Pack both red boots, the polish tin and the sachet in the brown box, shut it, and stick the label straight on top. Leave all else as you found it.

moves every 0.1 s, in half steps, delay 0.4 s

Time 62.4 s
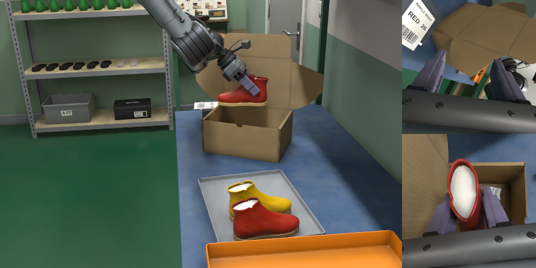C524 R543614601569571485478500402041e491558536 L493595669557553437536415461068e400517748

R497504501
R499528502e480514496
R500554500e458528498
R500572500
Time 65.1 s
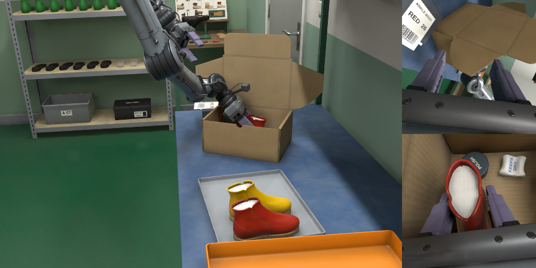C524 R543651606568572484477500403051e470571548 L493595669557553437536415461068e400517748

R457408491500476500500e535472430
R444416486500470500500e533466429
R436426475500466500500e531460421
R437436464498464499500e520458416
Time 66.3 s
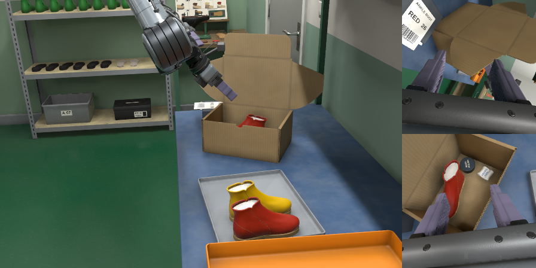C524 R519611585566574516523500403063e477550498 L493595669557553437536415461068e400517748

R509524394497502510500
R508524396498504508500
R507524397498504508500
R507524397499504511500
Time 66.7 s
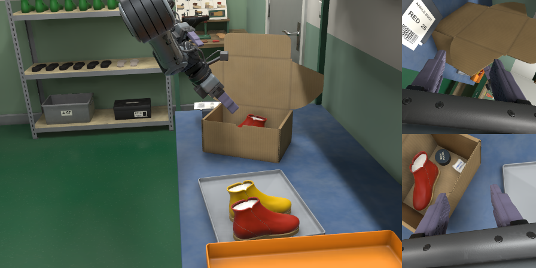C524 R518614562562577516525500403063e469530478 L493595669557553437536415461068e400517748

R507522393498502512500
R505522394496502512500
R502520394496502512500
R501518396498500512500
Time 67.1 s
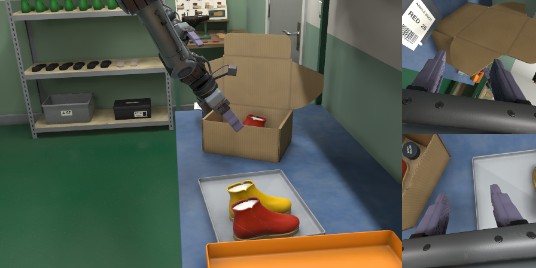C524 R520619538557581513523500403063e465515470 L493595669557553437536415461068e400517748

R500516394498500512500
R498516393497500514500
R495516395496498516500
R495516395496498516500
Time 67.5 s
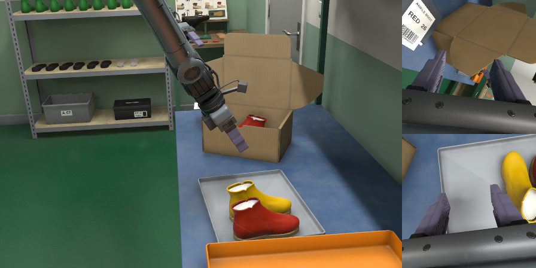C524 R521624515549586511521500402063e463504467 L493595669557553437536415461068e400517748

R496516393496498516500
R496516396496500516500
R499514413495500513500
R500510436496500512500
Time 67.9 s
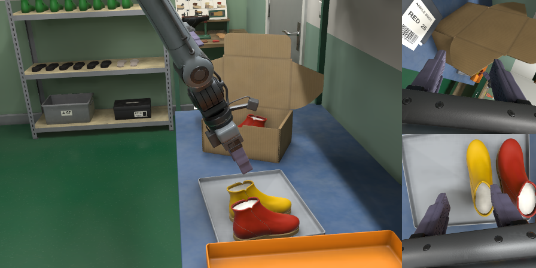C524 R520628489538592509522500403063e461497465 L493595669557553437536415461068e400517748

R500506466
hold
R498502499
hold
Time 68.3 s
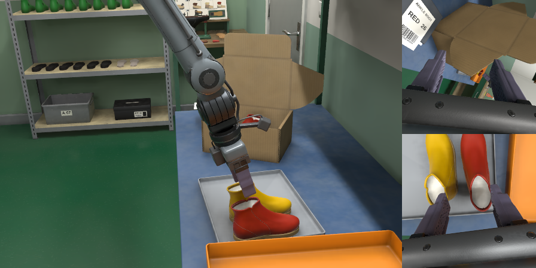C524 R519631471529596507523500403063e461498466 L493595669557553437536415461068e400517748

hold
hold
R507522504500498500500
R515546506
R520560509500498500500
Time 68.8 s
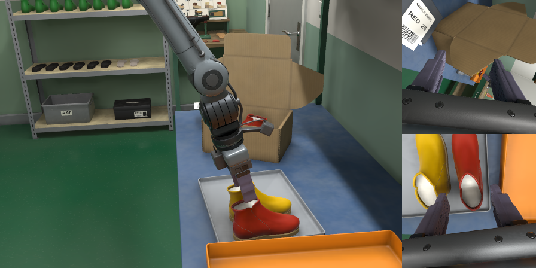C524 R519631468527596506523500403063e461499466 L493595669557553437536415461068e400517748

R521562507
R520556506e523554521
R516546504e525544520
R514536503e516536517
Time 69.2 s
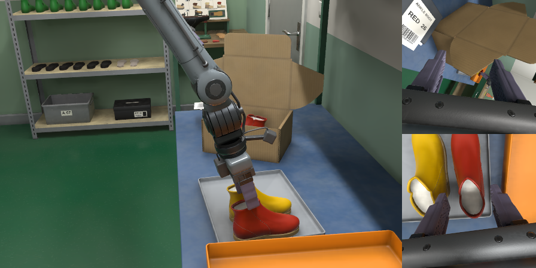C524 R521638469527596507524500403063e463504467 L493595669557553437536415461068e400517748

R511528501
R504518500
hold
hold
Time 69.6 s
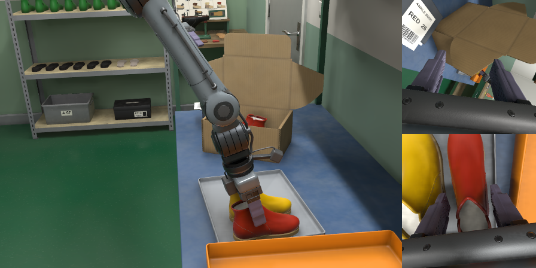C524 R526650470527596507524500403063e468516471 L493595669557553437536415461068e400517748

hold
R500500500500498500464
hold
R500500500500500500500
hold
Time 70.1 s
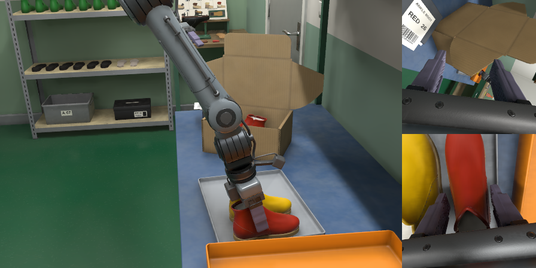C524 R527653470527596507524500403063e469521473 L493595669557553437536415461068e400517748

hold
R499500502
hold
hold
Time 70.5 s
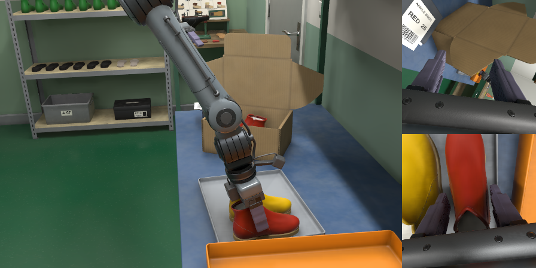C524 R527653470527596507524500403054e469521473 L493595669557553437536415461068e400517748

R500466500
R501428503
R505402507500504500500
R505396521500508500500
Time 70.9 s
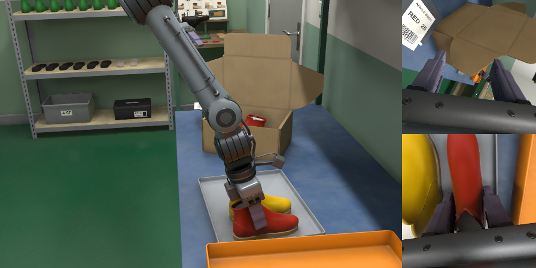C524 R527653470527596507524500403043e469521473 L493595669557553437536415461068e400517748

R507400542500512500500
R509410559501516503500
R508430579501520503500
R504448595500520500500
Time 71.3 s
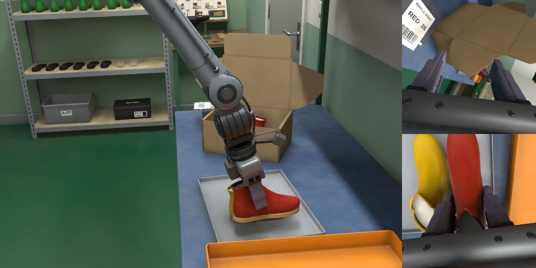C524 R527637472527596506522500403043e466509469 L493595669557553437536415461068e400517748

R498468606501518498500
R495480606500518500500
R495490611500516500500
R493496612501516498500
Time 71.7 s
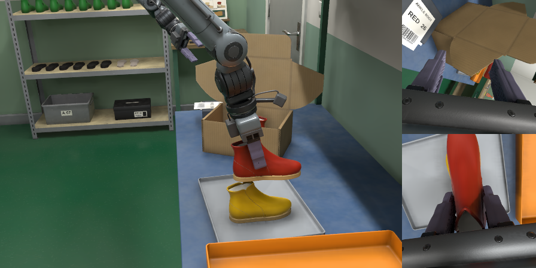C524 R528619486526596502509500400043e462497466 L493595669557553437536415461068e400517748

R491500611501514498500
R492500609500514500500
R494500610500514500500e555564541
R491502611500514500500
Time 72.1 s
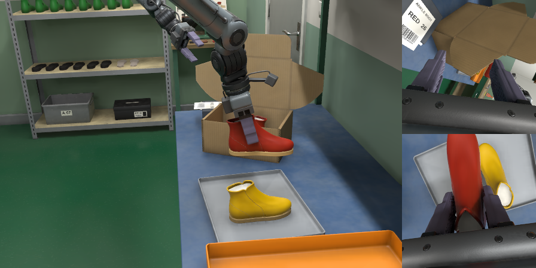C524 R527615510527596499496500400043e465501467 L493595669557553437536415461068e400517748

R491500611500516500500
R491498611501516503500
R493498612502516501500e571562592
R491496611500516500500e585538604
